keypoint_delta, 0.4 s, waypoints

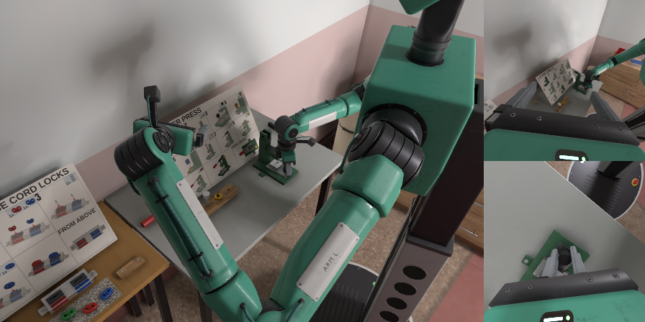R 188 1046 1086, 11 99 0, 5 0 -100, 24. L -135 512 671, 13 39 91, 98 10 -19, 110. Base. Camera 1081, 0 68 74, 100 -1 0

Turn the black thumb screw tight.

R500500504515499474481499499 L500500500 B500500500
